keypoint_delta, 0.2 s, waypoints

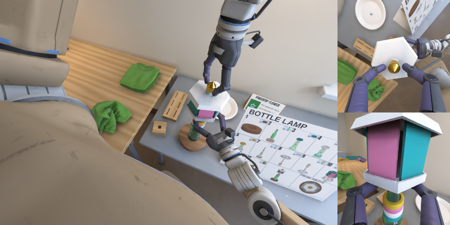R 130 412 284, -36 -2 93, 93 0 36, 45, tips 0 -33 146, 0 29 146. L 127 281 293, 0 100 0, 26 0 -97, 36, tips 0 27 145, 0 -26 146. Base. Head 40 55. Camera 666, 0 82 57, 100 0 0

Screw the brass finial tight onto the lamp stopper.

R500500500495500498504500502t500499500i500503500 L500500500501501496499501505t500501501i500497500 B500500500
